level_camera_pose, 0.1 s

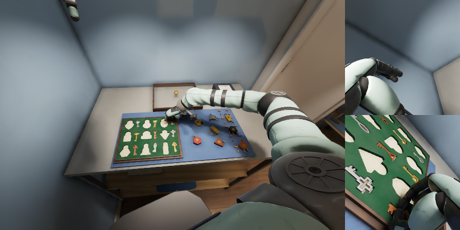R 10 544 420, 0 100 0, -100 0 0, 0, tips 15 30 90, 16 43 92, 6 38 54. L -194 49 320, -18 98 7, 47 15 -87, 81, tips 13 10 103, 18 -89 104, 3 -90 105. Base. Head -22 45. Camera 564, 2 75 66, 100 -3 0
R503636355500600500400500500000t500500500i500500500m500500500 L451512330482598507547515413081t500500500i500500500m500500500 B500500500 E500500

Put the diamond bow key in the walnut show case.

Rt500499500i500501500 L452512330482598507547515413081
